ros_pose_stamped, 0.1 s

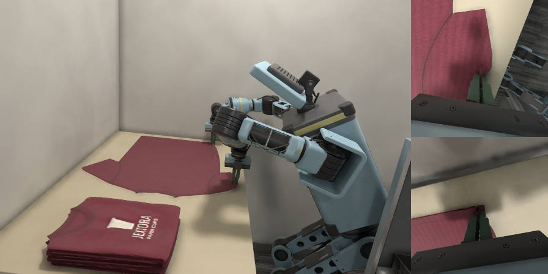R 575 -476 14, 2 0 -100, -99 -16 -2, 4. L 377 -10 15, 1 -1 -100, -99 -17 0, 3. Base. Camera 276 1241 617, 19 -93 -31, -97 -23 9
right_pose: {position: {x: 0.5750, y: -0.4757, z: 0.0144}, orientation: {x: -0.762, y: 0.647, z: -0.008, w: 0.004}}
right_gripper: {position: 0.0040}
left_pose: {position: {x: 0.3768, y: -0.0096, z: 0.0147}, orientation: {x: 0.763, y: -0.646, z: 0.005, w: 0.002}}
left_gripper: {position: 0.0033}
base: {forward: 0.0000, left: 0.0000, turn_left: 0.000}

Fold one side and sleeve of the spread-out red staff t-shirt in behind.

right_pose: {position: {x: 0.5743, y: -0.4765, z: 0.0184}, orientation: {x: -0.762, y: 0.647, z: -0.007, w: 0.003}}
right_gripper: {position: 0.0060}
left_pose: {position: {x: 0.3761, y: -0.0089, z: 0.0177}, orientation: {x: 0.763, y: -0.646, z: 0.005, w: 0.002}}
left_gripper: {position: 0.0010}
